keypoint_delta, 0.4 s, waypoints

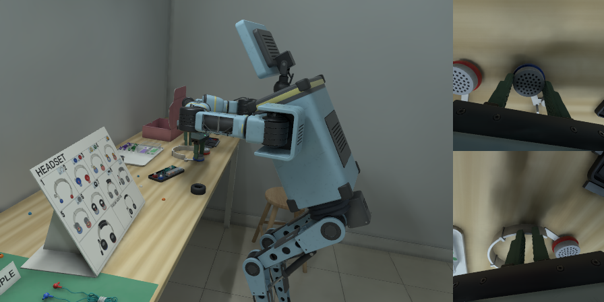R -149 547 1801, 8 97 -23, 92 2 40, 13. L -81 554 1649, 0 100 0, -38 0 -93, 51. Base. Camera 586, 3 30 95, 99 -10 0

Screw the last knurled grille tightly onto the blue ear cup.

R500504499497500500505500503 L499500500474500527528500472 B500500500
